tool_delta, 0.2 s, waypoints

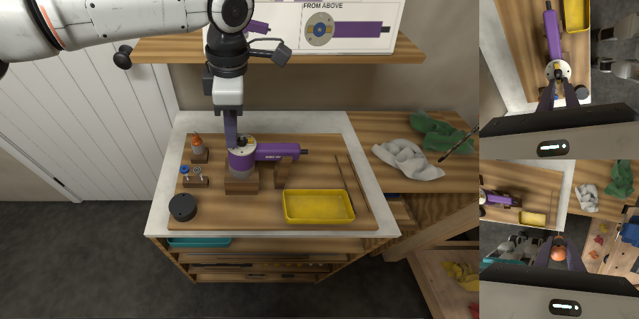R 374 171 257, 0 100 0, 100 0 0, 33. L -18 360 343, 0 100 0, 0 0 -100, 21. Base. Head 0 52. Camera 562, 0 79 62, 100 0 0

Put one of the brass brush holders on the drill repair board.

R500500500500500500468 L500500500500500500486 B500500500 E500499
